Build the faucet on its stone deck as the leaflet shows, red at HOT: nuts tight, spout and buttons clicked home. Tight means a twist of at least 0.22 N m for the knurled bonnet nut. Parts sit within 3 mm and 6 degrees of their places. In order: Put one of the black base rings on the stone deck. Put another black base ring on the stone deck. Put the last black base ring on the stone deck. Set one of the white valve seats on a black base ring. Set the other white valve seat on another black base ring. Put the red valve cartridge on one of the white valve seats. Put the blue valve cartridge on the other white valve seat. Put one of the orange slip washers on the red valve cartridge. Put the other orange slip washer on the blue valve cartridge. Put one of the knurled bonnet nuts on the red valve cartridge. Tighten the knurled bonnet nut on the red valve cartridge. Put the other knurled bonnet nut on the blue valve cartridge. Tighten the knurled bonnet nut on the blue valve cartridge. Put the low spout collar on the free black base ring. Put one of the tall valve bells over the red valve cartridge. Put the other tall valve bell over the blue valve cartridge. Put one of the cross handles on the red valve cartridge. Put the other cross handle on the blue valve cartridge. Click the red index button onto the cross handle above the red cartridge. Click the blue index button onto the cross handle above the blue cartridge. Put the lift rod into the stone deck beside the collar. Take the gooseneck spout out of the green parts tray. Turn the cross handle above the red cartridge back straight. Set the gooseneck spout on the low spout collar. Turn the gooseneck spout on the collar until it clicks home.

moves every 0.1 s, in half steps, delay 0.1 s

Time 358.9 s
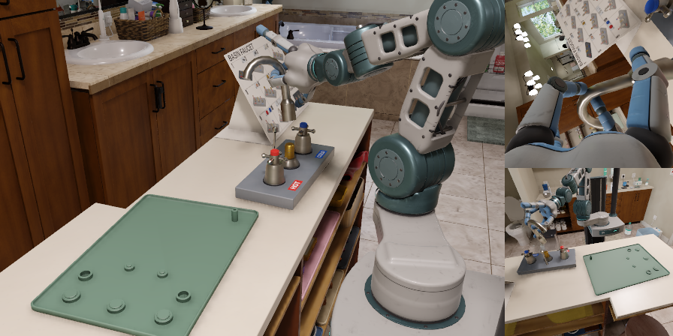C526 R516576552456523587424542450014t500483656i597500656m500517656r391500650e580529441

R513510484516498508500e513492534
R515524488518498509500e488496544
R516540491519498510500e456504558
R507544490512496507500e444514550
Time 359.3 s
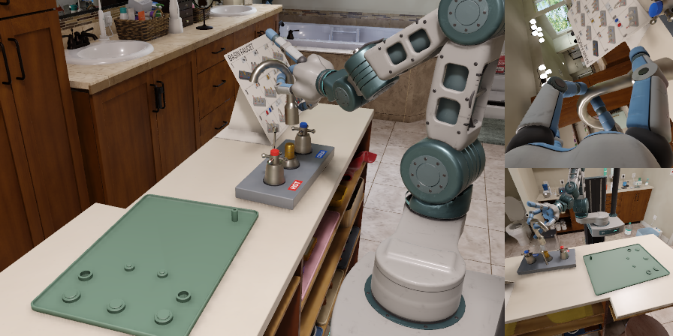C526 R520579549454509588421542455014t500483656i597500656m500516656r391500650e584527450

R498536492505496503500e455516533
R499522497e475514518
Re491510504
hold
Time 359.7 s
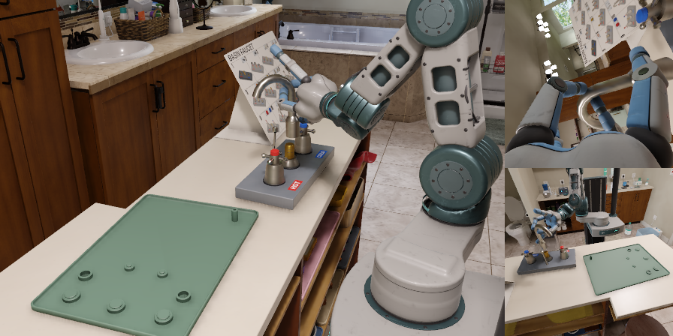C526 R521587548452502588421543456014t500483656i597500656m500516656r391500650e575530457

hold
R498500499
hold
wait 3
R502500501502500501500
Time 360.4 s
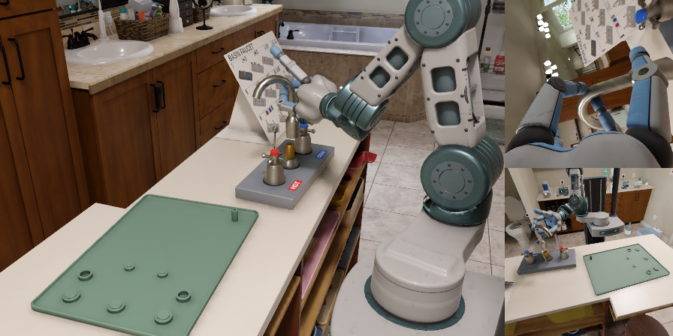C526 R521587548452502588421543456014t500483656i597500656m500516656r391500650e574530457

R502504501504502502500e489510503
R502508501503502504500
R501510498504500505500
R496512498504498505500
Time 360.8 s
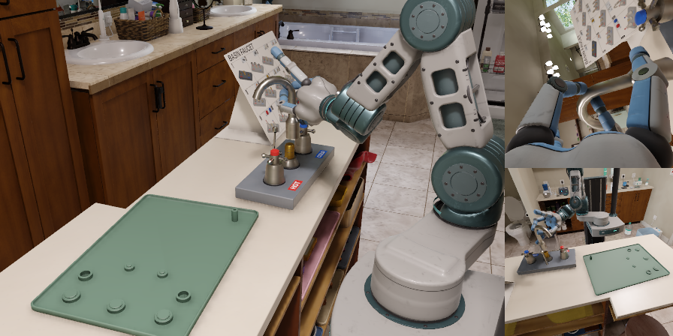C526 R522588548453500588420542457014t500483656i597500656m500516656r391500650e572532458

R498512499503500504500
R501510498503500504500
R501512498503500504500
R498512499
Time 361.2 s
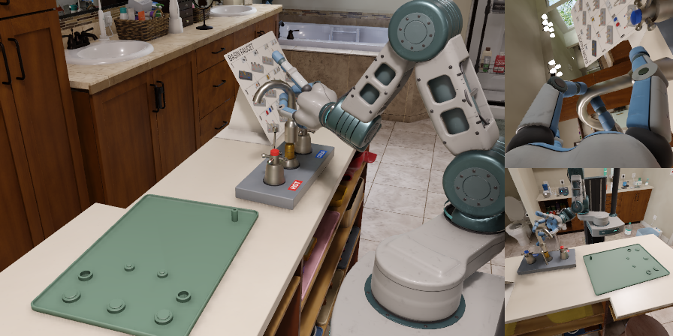C526 R521590548453497588419541458014t500483656i597500656m500516656r391500650e568536459

R498510499
R500510500
R500512500
R501510498
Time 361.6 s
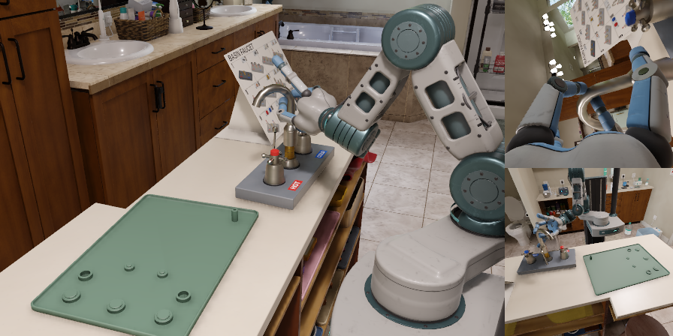C526 R521593548452496588419541458014t500483656i597500656m500516656r391500650e566539460

R501510498
R500510500
R500512500
R500512500
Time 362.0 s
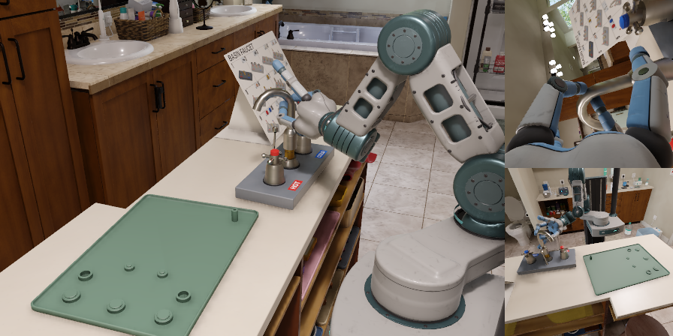C526 R521595547453496588419541458014t500483656i597500656m500516656r391500650e565542460

R500510500
R500510500
R500510500
R501512498
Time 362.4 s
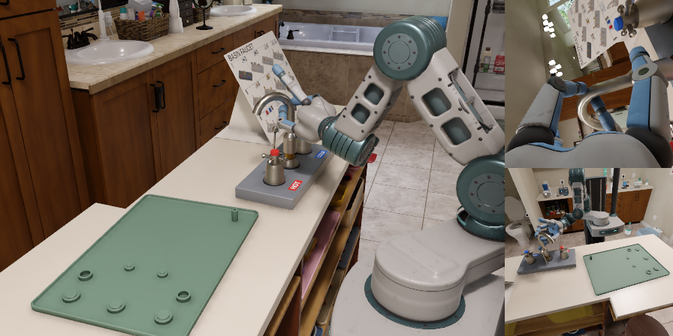C526 R521598548453496588419541458014t500483656i597500656m500516656r391500650e564544461

R500510500
R500510500
hold
hold
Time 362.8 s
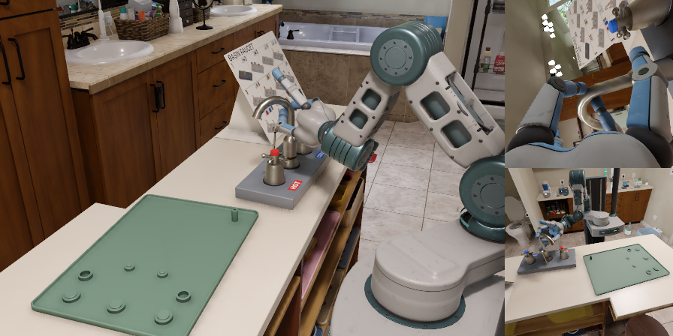C526 R521600548453496588419541458014t500483656i597500656m500516656r391500650e563547461

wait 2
R500500500t500514493m500473483
Rt500505498m500490495
Rt500499500m500501500
Rt500497500m500503500
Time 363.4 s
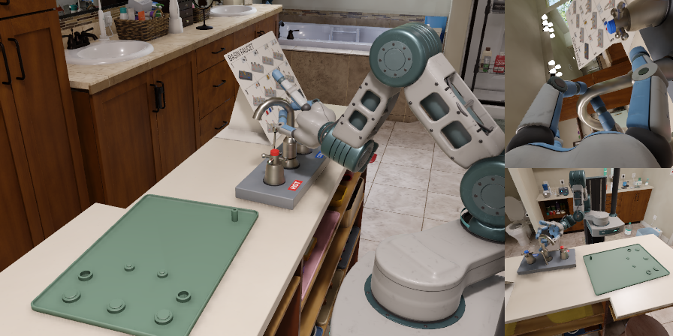C526 R521601548453496588419541458016t500482657i597500656m500517656r391500650e563547461

Rt500495500m500505500
Rt500489500i513500493m500510500r493500495
Rt500491501i518500490m500512500r489500492
Ri520500488
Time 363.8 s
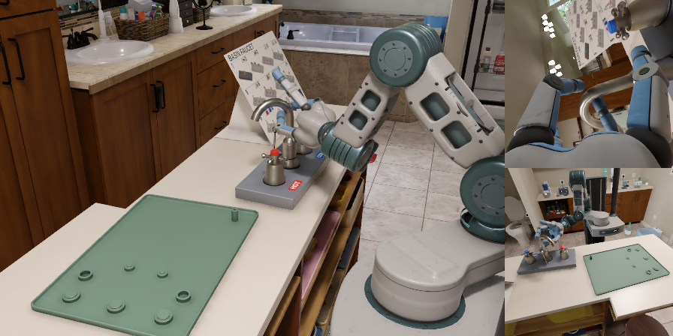C526 R521601547453496588419541458031t500474657i602500653m500525657r389500649e563547461

Ri515500489m500503501r491500492
Ri510500492
R500500500498500499500i507500494r495500496
R503496499486500493500m500499500
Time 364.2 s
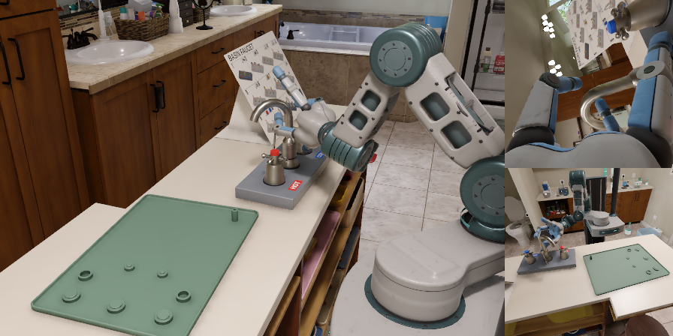C526 R521601547453496588419541458040t500471657i620500642m500530658r378500640e563547461

R506494497472500485500i503500497r498500498e548406496
R507496490465502481500e584404470
R507496483463500480500e602438443
R503490477463498480500e596466433
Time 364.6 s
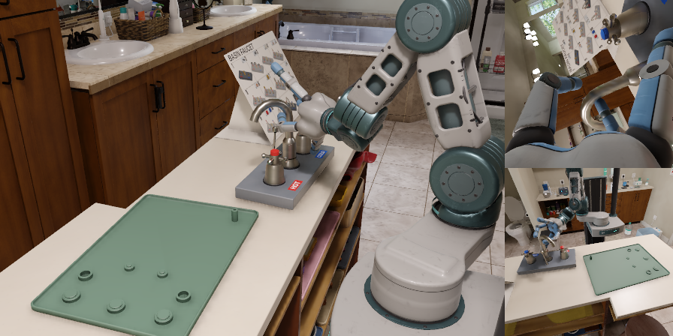C526 R523600547455518587422540451040t500471657i624500638m500530658r376500638e572532460

R503486477465496481500e578482437
R506488480463498480500
R508488484463498480500
R507488488465498481500
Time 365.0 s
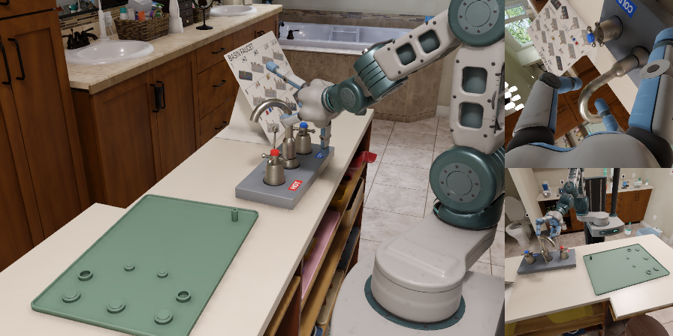C526 R524599542458546579428537441040t500471657i624500638m500530658r376500638e588527447

R505486491464500483500
R503484495462500482500
R502482496463500480500
R500482500465504484500
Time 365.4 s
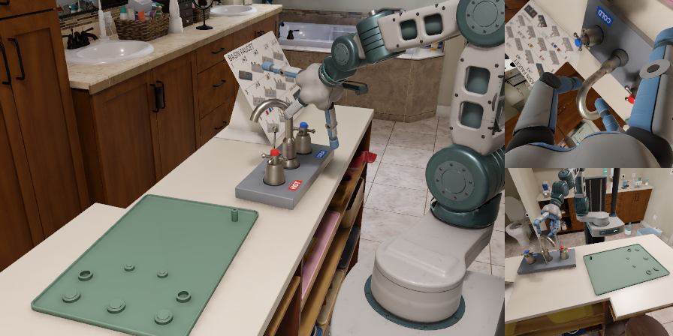C526 R525596540465569563434529431040t500471657i624500638m500530658r376500638e591527445

R501482503466508487500
R500486504469516495500
R498490504471524503500
R499490502474530507500
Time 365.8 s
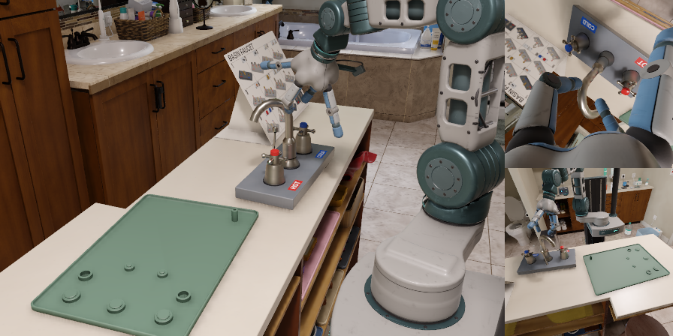C526 R526593540475584547430517431040t500471657i624500638m500530658r376500638e585527451

R499490502475532505500
R499490502476532503500
R498490504476532503500
R498490504477532501500
